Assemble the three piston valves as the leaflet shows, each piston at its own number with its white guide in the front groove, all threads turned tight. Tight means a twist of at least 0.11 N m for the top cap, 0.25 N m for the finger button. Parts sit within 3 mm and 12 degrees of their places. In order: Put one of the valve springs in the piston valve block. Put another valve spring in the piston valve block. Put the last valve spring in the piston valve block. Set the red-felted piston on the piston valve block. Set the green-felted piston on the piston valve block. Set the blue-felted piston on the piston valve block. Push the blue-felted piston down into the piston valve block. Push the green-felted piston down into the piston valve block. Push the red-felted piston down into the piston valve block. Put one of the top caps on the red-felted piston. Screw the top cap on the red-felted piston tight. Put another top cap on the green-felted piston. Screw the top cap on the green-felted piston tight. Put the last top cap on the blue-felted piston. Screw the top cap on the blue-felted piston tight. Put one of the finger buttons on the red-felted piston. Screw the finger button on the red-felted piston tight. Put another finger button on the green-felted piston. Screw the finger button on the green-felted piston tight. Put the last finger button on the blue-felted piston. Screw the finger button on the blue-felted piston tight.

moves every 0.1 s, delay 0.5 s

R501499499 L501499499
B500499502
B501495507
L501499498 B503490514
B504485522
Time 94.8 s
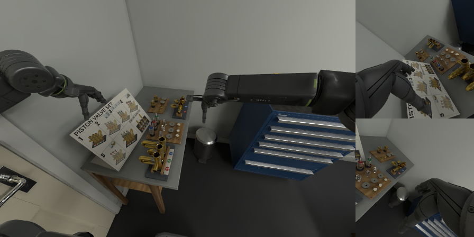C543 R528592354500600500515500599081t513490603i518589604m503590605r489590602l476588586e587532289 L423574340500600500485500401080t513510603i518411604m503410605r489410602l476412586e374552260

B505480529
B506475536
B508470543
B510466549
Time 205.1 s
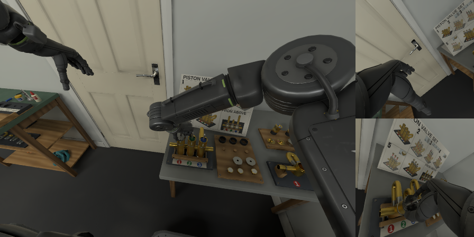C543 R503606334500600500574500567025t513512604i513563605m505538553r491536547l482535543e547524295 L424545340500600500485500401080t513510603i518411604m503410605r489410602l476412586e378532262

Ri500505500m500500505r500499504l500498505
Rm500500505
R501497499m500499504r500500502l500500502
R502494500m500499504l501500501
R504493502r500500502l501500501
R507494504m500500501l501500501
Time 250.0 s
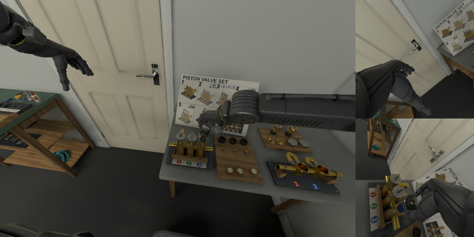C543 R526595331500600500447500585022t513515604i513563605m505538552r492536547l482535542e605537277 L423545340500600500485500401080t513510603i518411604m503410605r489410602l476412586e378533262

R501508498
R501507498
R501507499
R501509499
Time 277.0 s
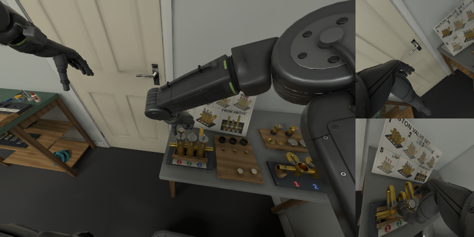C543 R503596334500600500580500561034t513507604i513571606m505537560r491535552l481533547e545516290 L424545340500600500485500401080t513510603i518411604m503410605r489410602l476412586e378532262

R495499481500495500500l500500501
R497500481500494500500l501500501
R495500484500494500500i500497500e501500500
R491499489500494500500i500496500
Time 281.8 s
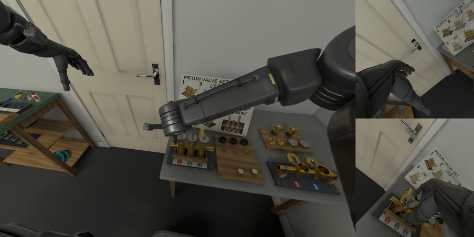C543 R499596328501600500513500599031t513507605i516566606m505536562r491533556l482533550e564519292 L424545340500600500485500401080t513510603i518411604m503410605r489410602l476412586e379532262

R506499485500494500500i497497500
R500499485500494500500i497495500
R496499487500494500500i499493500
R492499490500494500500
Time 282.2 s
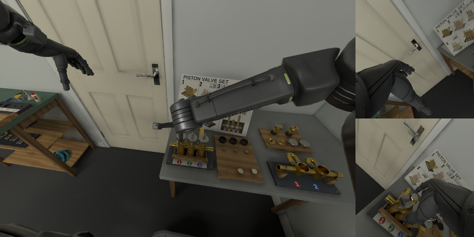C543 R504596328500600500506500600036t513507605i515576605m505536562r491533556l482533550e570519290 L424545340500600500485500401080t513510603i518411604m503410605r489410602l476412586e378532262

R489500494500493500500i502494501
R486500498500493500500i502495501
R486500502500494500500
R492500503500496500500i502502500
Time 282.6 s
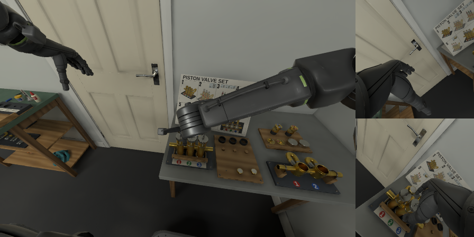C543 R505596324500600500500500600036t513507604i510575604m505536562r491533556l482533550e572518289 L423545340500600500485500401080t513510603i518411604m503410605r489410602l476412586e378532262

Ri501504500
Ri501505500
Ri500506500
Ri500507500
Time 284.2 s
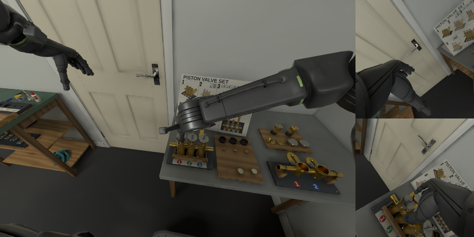C543 R503596329500600499482501598037t513507605i512578605m505536562r491533556l482533550e575520289 L424545340500600500485500401080t513510603i518411604m503410605r489410602l476412586e378532262

R499500486500494500500i502493501
R494499487500494500500i502492501
R489499490500493500500i503492501
R486499495500493500500i504494501
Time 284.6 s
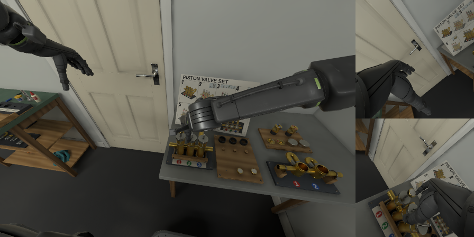C543 R507596327500600500475500597037t513507604i511577604m505536562r491533556l482533550e580520287 L423545340500600500485500401080t513510603i518411604m503410605r489410602l476412586e378532262

R485500502500493500500
R490500508500493500500i501501500
R495500512500493501500i500503500e497502503
R501499514500494501500i500506500
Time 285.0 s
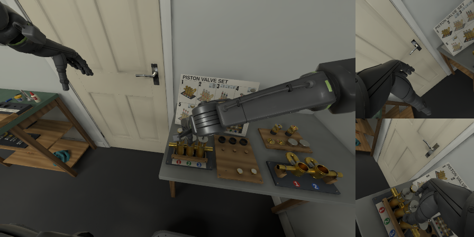C543 R506596324501600500470500595033t513507604i511569605m505536562r491533556l482533550e580520286 L423545340500600500485500401080t513510603i518411604m503410605r489410602l476412586e377533262

R506499514500494501500i499506500
R512500512500494500500i499507500
R516500509500494500500i497506499
R519500503500495500500
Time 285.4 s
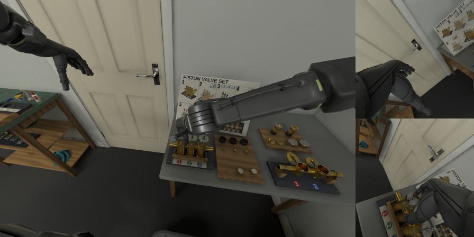C543 R503596326501600500462500592031t513507605i515566606m505536562r491533556l482533550e580521288 L424545340500600500485500401080t513510603i518411604m503410605r489410602l476412586e378532262

R519499497501495500500i497499499
R515499490501494500500i498498500
R510499486500494500500i499498500
R504499485500494500500i500497500
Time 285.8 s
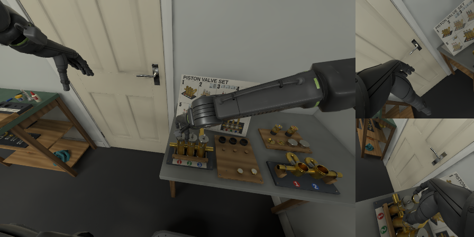C543 R505597330500600500455501589035t513507605i515575606m505536562r491533556l482533550e582522287 L424545340500600500485500401080t513510603i518411604m503410605r489410602l476412586e379532262

R499500485500494500500
R493500487500494500500
R488500490500493500500i502498501e492497503
R484500496499493500500i502500501
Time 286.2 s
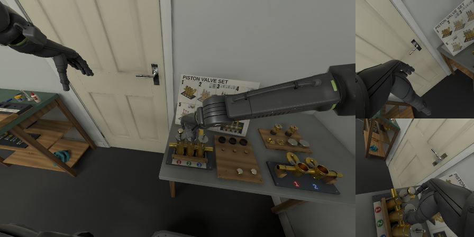C543 R510597328500600500449500586036t513507604i511575605m505536562r491533556l482533550e587522284 L423545340500600500485500401080t513510603i518411604m503410605r489410602l476412586e378533262

R484500502500493500500i502501501
R487499509500494500500
R491500514500494500500i501505500
R499499518500494500500i500502500
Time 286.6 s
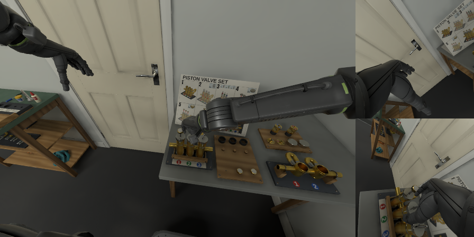C543 R508597324500600500443500582033t513507604i511570605m505536562r491533556l482533550e587522284 L423545340500600500485500401080t513510603i518411604m503410605r489410602l476412586e377533262

R504499519500494500500
R506499513i499500500
R504499507
hold
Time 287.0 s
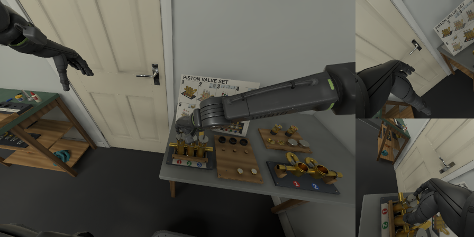C543 R504597326501600500437500578033t513507605i514571606m505536562r491533556l482533550e584522286 L423545340500600500485500401080t513510603i518411604m503410605r489410602l476412586e378533262

hold
hold
R497501503t500503500i500499500
R493503506t500505500i500493500
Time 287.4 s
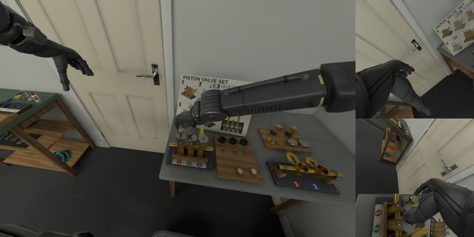C543 R505597332501600500433501574034t513507605i513572606m505536562r491533556l482533550e584523287 L423545340500600500485500401080t513510603i518411604m503410605r489410602l476412586e378533262

R493503506i500490500
Rt500504500i500496500
Rt500504500i500496500
Rt500504500
Rt499500500
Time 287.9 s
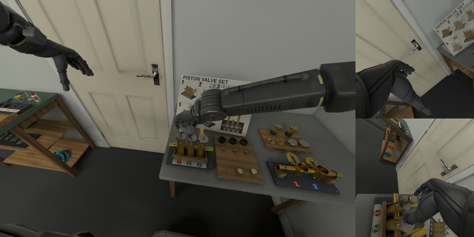C543 R504597333501600500433501574033t513508605i513571606m505536562r491533556l482533550e583524288 L423545340500600500485500401080t513510603i518411604m503410605r489410602l476412586e378533262

Rt500505500i501493499r500500499l500500499
Rt500502500i500499500r500501500l501500500
Ri500501500
Rt500504500i500496500
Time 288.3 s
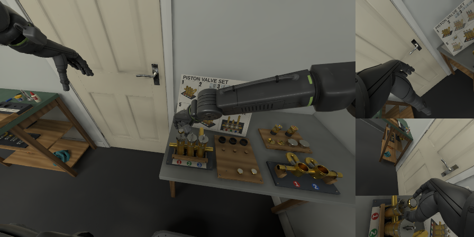C543 R503598334501600500433501574024t513514605i513564606m505536562r491533556l482533550e582524288 L423545340500600500485500401080t513510603i518411604m503410605r489410602l476412586e378533262

Rt500505500i500494500
Rt500505500
Rt500505500i500494500
Rt500505500i500500499
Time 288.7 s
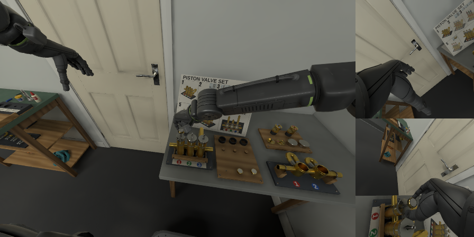C543 R503598334501600500433501574018t513517605i513560605m505536562r491534555l482533550e582524288 L423545340500600500485500401080t513510603i518411604m503410605r489410602l476412586e378533262

Rt500502500
Rt501518494i503479493m500500499r500500499l500500499
Rt504535482i507462480m500500497r500500497l500500498
Rt507545469i511454466
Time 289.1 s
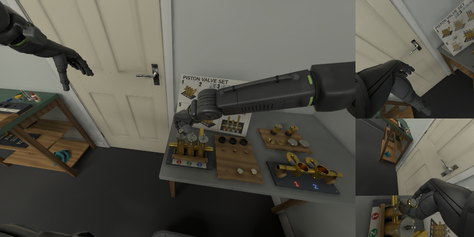C543 R503597334501600500433501574012t513522605i513557606m505536562r491534556l483533550e582524288 L423545340500600500485500401080t513510603i518411604m503410605r489410602l476412586e378533262

Rm500500497l500500498
Rm500500497r500500498l500500498
Rt507541472i512453465r500500498
R500499500500502501500t506539473m500500497r500500498l501500498
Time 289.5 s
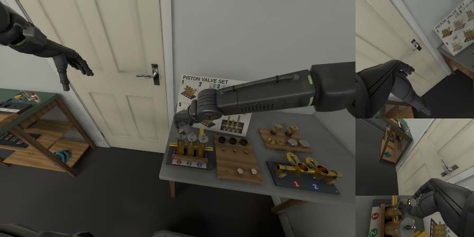C543 R503598334501600500433501574008t513525604i513554605m505536561r492534555l482533549e582524288 L423545340500600500485500401080t513510603i518411604m503410605r489410602l476412586e378533262

R500498499500507501500e495494499
R500498499500511500500m500500497r500500498l500501498
R500498498500514500500
R500498498500518500500
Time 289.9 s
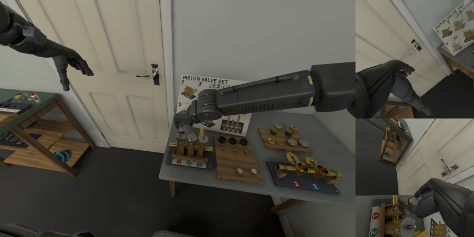C543 R503598334501600500433501574006t513529603i512558605m506536557r492534552l482533547e582524289 L423545340500600500485500401080t513510603i518411604m503410605r489410602l476412586e378533262

R500498498501523500500t506539474i512451465m500501499r500501498l500501498
R500499499501527500500
R500499499501529500500
R499499499500530500500
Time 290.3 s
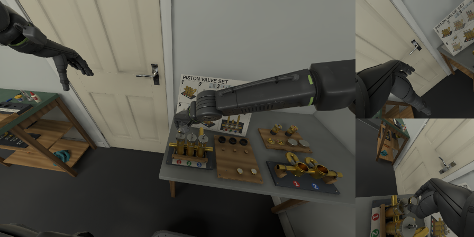C543 R503598334500600500441501581006t513529603i512558605m506537554r492534550l482534545e580522288 L423545340500600500485500401080t513510603i518411604m503410605r489410602l476412586e378533262

R500499500500530500500t507538474r500501499e483506509
R500499500500530500500
R500499500500530500500
R500499500500530500500e472495504
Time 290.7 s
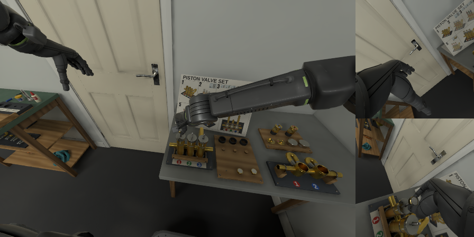C543 R503598333500600500466500594006t512529603i512558605m506537553r492535548l482535543e576521289 L423545340500600500485500401080t513510603i518411604m503410605r489410602l476412586e378533262

R500499500500530500500
R500499500500530499500e467490500
R500499500500530499500e465488498
R501499500500530500500
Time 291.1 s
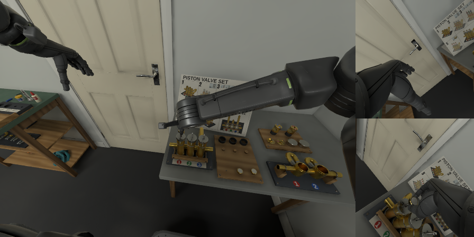C543 R502598334500600500500500600006t512529603i512558605m506537553r492536547l482535543e570523292 L423545340500600500485500401080t513510603i518411604m503410605r489410602l476412586e378533262

R501499500500530500500
R501499501500530500500
R501499501500530500500e471499499
R501499500500525500500e472495496
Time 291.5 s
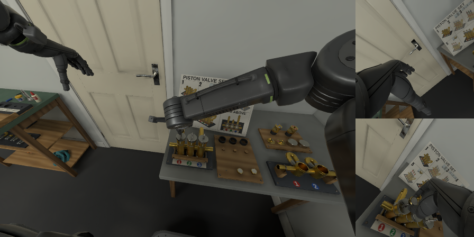C543 R502597334500600500534500594006t512529603i512558605m506537553r492536547l482535543e560520292 L424545340500600500485500401080t513510603i518411604m503410605r489410602l476412586e378532262

R502498500500516500500
hold
hold
hold
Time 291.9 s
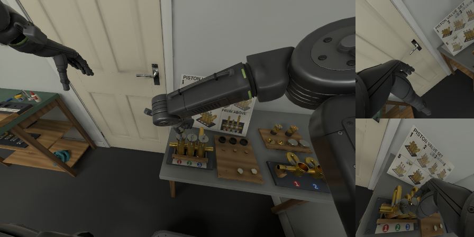C543 R502597334500600500564500577006t511529603i512558605m506537553r492536547l482535543e551520293 L424545340500600500485500401080t513510603i518411604m503410605r489410602l476412586e378532262

hold
R502499500500506500500e491498498
R502499500500512500500e484496496
R502499500500516500500t512538474e478495494
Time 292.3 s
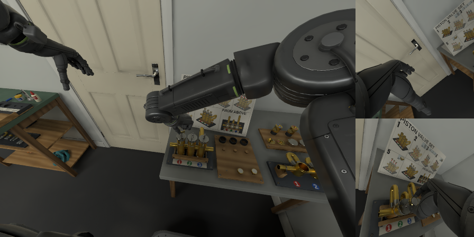C543 R502597334500600500574500567006t509529603i513558605m506537553r492536547l482535543e547518291 L424545340500600500485500401080t513510603i518411604m503410605r489410602l476412586e379532262

R502499500499517500500e479495494
R502499500499512500500
hold
R502499499
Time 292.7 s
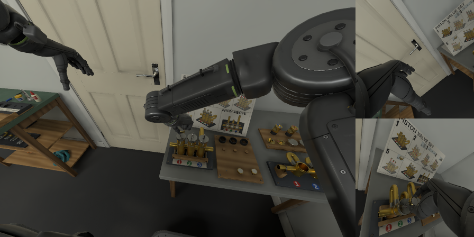C543 R502597334500600500577500563006t508529602i513558604m506537553r492536547l482535543e545517291 L424545340500600500485500401080t513510603i518411604m503410605r489410602l476412586e379532262

R502498499500501501500
Rt514539474i511452466
hold
hold
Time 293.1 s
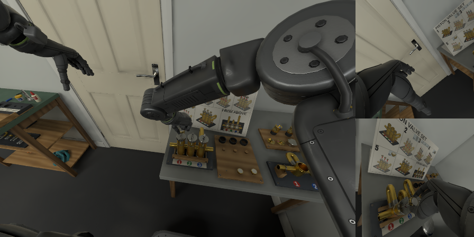C543 R502598334500600500586500551006t508529602i514558604m506537553r492536547l482535543e539516290 L424545340500600500485500401080t513510603i518411604m503410605r489410602l476412586e379532262

R502499499500505500500e493500498
R502499500500509500500e487499496
R502499500500513500500t514539473i512452466e483499495
R502499500500513500500e483500495
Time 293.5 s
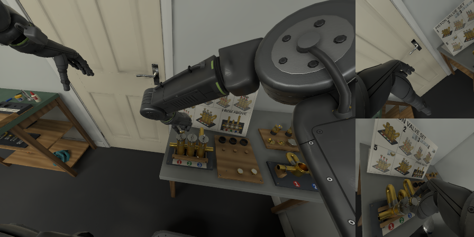C543 R502598334500600500586500551006t509529603i514558604m506537553r492536547l482535543e539516289 L424545340500600500485500401080t513510603i518411604m503410605r489410602l476412586e379532262

R502499499500510500500
hold
hold
hold
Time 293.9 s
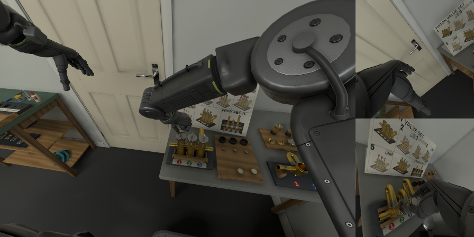C543 R502598334500600500590500544006t509529603i514558604m506537553r492536547l482535543e536515288 L424545340500600500485500401080t513510603i518411604m503410605r489410602l476412586e379532262

R502499499499502500500t515539472
R502499499499503500500e496501500
Re495500499
hold
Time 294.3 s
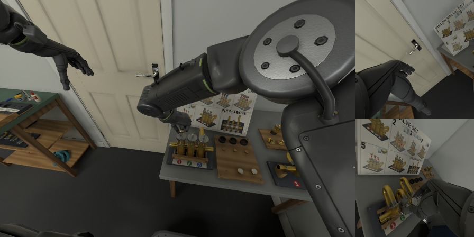C543 R502597334500600500593500537006t509529603i513558604m506537553r492536547l482535543e534515287 L424545340500600500485500401080t513510603i518411604m503410605r489410602l476412586e379532262

hold
hold
hold
Rt509523490i504471489
Rt500501500i500499500
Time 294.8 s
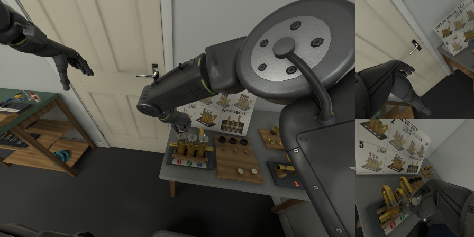C543 R502598334500600500594500535006t509529603i513558604m506537553r492536547l482535543e533515287 L424545340500600500485500401080t513510603i518411604m503410605r489410602l476412586e379532262

Rt500499500i500501500
Rt501500499i499503499
R501500499500501500500t501500499i499503500
R501499499t501499499i500503500
Rt502492501i500506501m500499503r500500502l500499503
Rt504490501m500500505r500499503
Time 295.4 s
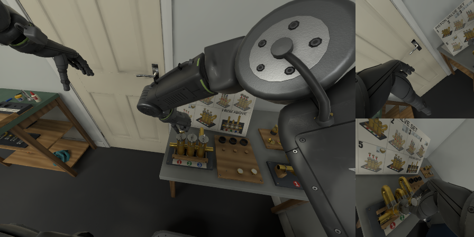C543 R502598334500600500594500534009t508526604i514557605m506537553r492536547l482535543e532515287 L424545340500600500485500401080t513510603i518411604m503410605r489410602l476412586e378532262

Rt503492501i499502500m500500505r500498504l500498505
R502499498t502497501i499499500m500500505r500500504
R503499498500489500500i500497500m500500504r500500503l500500502e513500503
R503500498500470500500m500500504r500500503l501500501e535502510
